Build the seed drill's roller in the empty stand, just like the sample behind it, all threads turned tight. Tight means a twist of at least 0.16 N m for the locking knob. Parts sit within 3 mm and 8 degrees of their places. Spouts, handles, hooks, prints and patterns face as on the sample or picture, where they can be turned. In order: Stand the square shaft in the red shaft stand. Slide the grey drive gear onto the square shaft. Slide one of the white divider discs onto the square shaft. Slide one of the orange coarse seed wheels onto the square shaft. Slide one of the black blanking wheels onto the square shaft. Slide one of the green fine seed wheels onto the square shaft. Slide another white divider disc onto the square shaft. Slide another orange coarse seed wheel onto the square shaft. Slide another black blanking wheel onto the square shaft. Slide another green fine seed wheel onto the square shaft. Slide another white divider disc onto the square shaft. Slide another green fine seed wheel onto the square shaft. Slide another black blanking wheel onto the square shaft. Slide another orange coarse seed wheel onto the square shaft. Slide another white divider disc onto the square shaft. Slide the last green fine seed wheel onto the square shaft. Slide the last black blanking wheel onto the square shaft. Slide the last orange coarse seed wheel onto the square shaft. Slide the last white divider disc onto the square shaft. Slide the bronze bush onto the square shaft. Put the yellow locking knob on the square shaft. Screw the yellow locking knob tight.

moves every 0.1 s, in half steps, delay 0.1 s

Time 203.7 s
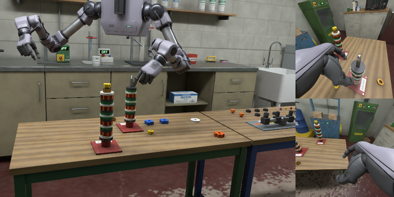C514 R348542622545589504499505400040t515509624i524584626m505543574r489540566l473538559e342529719 L494564580461589523542495591043t515494624i524416626m505457570r489460563l473462557e557542663

L603534494500468500500l500500502
L603538494500464500500m500500502r500500501l500500501
L595540494499462502500r500500501
L592538497499460502500m500500501
L583536498500460500500
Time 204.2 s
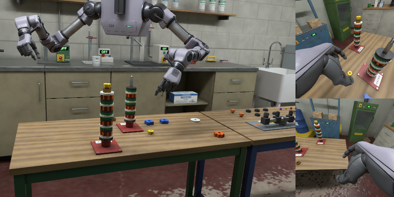C514 R349542622546589504499505400040t515509624i524584626m505543574r489540566l473538559e342529719 L520573578455589510512495599041t515492624i524416626m505457574r489460566l473462559e582521671

L579534498500460500500
L576534498500460500500
L576534498500460500500
L573534499500460500500
L570534499498460499500
